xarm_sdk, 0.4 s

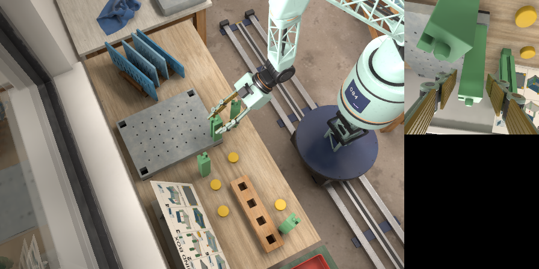R 756 -129 192, 75 1 -66, -2 100 -1, 62. Camera 1060 443 1545, -15 -37 -92, -90 43 -3
arm.set_servo_cartesian([755.9, -128.9, 191.5, -179.2, 49.0, -178.3])
arm.set_gripper_position(297)

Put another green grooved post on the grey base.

arm.set_servo_cartesian([755.7, -129.7, 237.1, -179.7, 49.7, -171.9])
arm.set_gripper_position(311)
